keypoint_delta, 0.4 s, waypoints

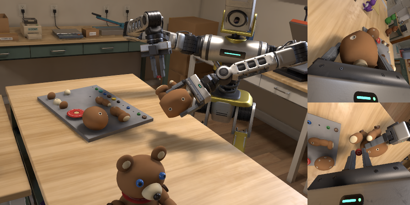R 52 390 1164, 21 95 -23, 93 -26 -26, 19. L 122 472 1087, -83 52 -22, -49 -48 72, 98. Base. Camera 625, 3 40 92, 100 -8 0

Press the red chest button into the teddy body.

R535485464540482466504490486 L500499500504504493494496508 B500500500
